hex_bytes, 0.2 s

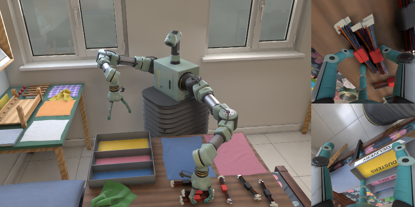R -258 809 1430, 0 100 0, 57 0 -82, 142, tips 0 -82 147, 71 41 147, -71 41 147. L 186 957 871, 0 100 0, -14 0 99, 58, tips 0 50 147, 26 -16 147, -26 -16 147. Base. Camera 973, -1 47 88, 100 2 0

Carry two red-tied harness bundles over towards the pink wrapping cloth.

800800800800800800000800800800800800800800800800800800800800800800B8480080C8017EF8077FB82180C7FC800800800
